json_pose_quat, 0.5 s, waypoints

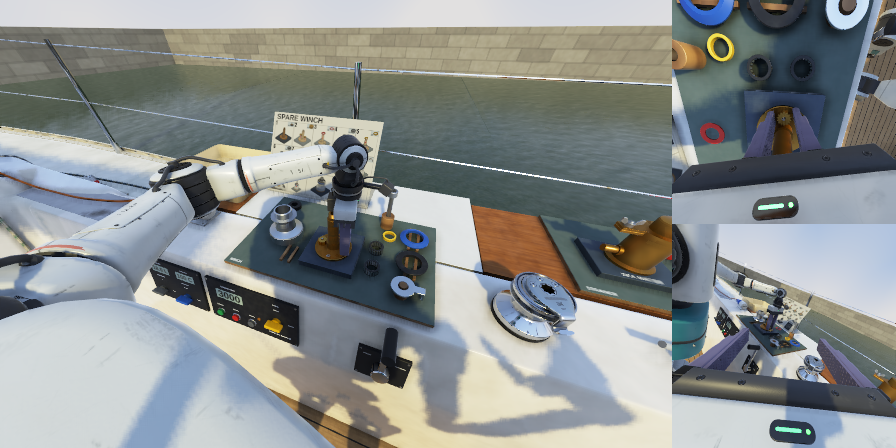R 258 -301 275, 49 87 -7, 86 -46 21, 128. L 515 258 53, 0 0 -100, -90 -43 0, 33. Base. Head 33 40. Camera 141 46 495, 64 41 -65, 54 -84 0
{"right": {"position": [0.258, -0.301, 0.275], "rotation": [0.282, -0.589, -0.434, -0.621], "gripper": 0.128}, "left": {"position": [0.515, 0.258, 0.053], "rotation": [0.001, -0.845, 0.535, 0.002], "gripper": 0.033}, "base": [0.000, 0.000, 0.000], "head": [0.574, 0.705]}

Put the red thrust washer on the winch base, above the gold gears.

{"left": {"position": [0.530, 0.255, 0.087], "rotation": [0.000, -0.856, 0.516, -0.007]}, "head": [0.572, 0.705]}
